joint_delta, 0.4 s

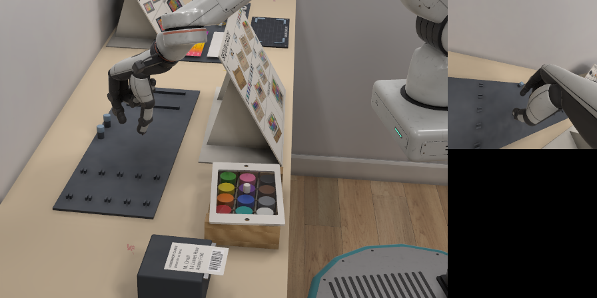R joints -12 41 81 -63 56 76, 791 37 93, 2 -4 -100, 66 -75 4, 24, tips 22 35 177, 22 98 178, 9 62 105, -14 57 94, -31 55 84. Torso joints 523. Base. Camera 801 1549 859, -13 -86 -49, -99 13 2

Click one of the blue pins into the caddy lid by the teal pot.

R563602338527528418499t500500500i501500500m499500500l500500500 B500500500
